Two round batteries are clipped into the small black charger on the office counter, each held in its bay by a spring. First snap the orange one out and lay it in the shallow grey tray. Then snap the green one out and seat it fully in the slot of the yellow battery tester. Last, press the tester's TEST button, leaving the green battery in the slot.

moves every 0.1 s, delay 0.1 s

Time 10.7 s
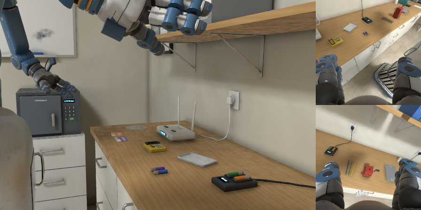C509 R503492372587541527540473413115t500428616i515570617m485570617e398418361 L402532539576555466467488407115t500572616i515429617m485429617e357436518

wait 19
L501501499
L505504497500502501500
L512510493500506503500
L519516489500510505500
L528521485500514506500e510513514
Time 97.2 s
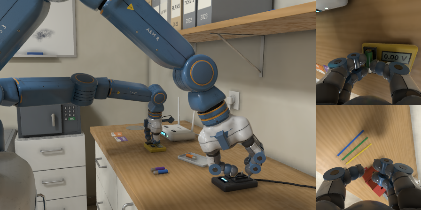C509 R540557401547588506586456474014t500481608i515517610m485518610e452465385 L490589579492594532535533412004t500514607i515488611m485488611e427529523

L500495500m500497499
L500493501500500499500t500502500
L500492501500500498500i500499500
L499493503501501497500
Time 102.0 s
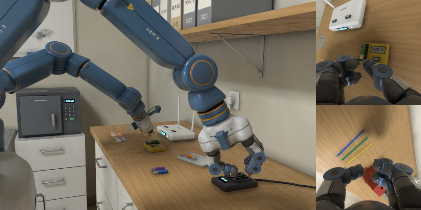C509 R540557401547588506586456474014t500481608i515517610m485518610e452465385 L487578564532572561551541425004t500500614i515473597m485473596e402501535

L502508501
L504517503
L504521503e505519504
L504519503500500499500
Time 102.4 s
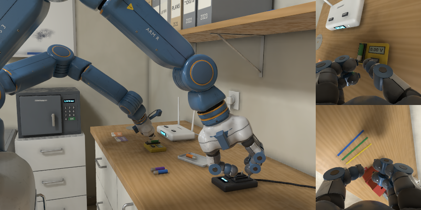C509 R540557401547588506586456474014t500481608i515517610m485518610e452465385 L488584565532572561551541425006t500501614i515472595m485472595e404506536

L502515502
L500509501
L500506500
L500506500
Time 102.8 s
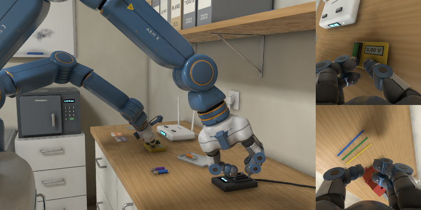C509 R540557401547588506586456474014t500481608i515517610m485518610e452465385 L489589565532572561551541425006t500500614i515472595m485472595e405510537

L499505500
L499503500
hold
Lt500503502
L498501501
L498490500
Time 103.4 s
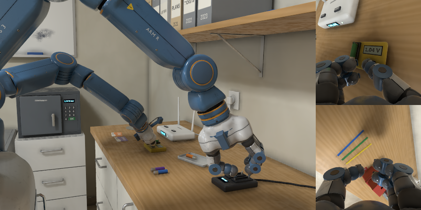C509 R540557401547588506586456474014t500481608i515517610m485518610e452465385 L489590565533572561551541425004t500499613i515472595m485472595e405511537

L497476499t500504502
L491463493t500502501
L484456487
L479454484t500499500e478463494
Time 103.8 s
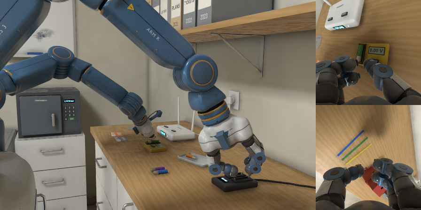C509 R540557401546588506586456474014t500481608i515517610m485518610e452465385 L486578563533572561551541425007t500502615i515472595m485472595e400499535

L478456483e477464492
L485470488e485475493
L494488495
hold
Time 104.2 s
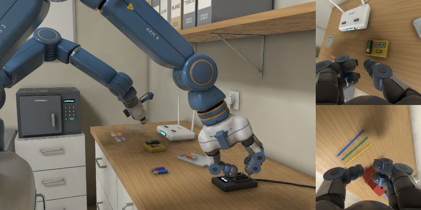C509 R540556401547588506586456474014t500481608i515517610m485518610e452465385 L479563557533572561551541425006t500501614i515472595m485472595e393488532

hold
hold
hold
hold
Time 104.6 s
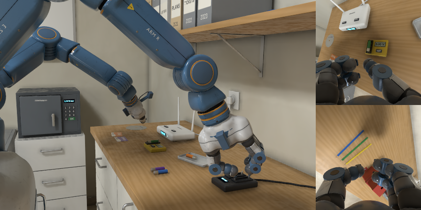C509 R540557401547588506586456474014t500481608i515517610m485518610e452465385 L479563557532572561551541425006t500501614i515472595m485472595e393488532

hold
hold
hold
hold
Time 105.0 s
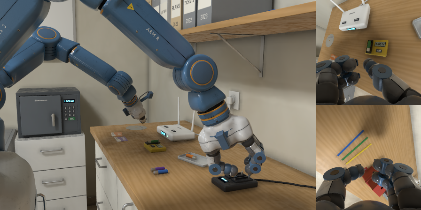C509 R540557401547588506586456474014t500481608i515517610m485518610e452465385 L479563557532572561551541425006t500501614i515472595m485472595e393488532

hold
hold
hold
hold
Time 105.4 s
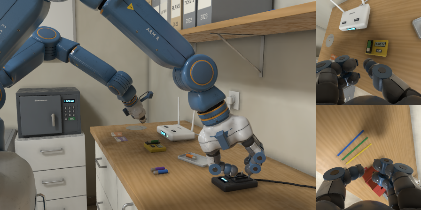C509 R540557401547588506586456474014t500481608i515517610m485518610e452465385 L479563557532572561551541425006t500501614i515472595m485472595e393488532

done
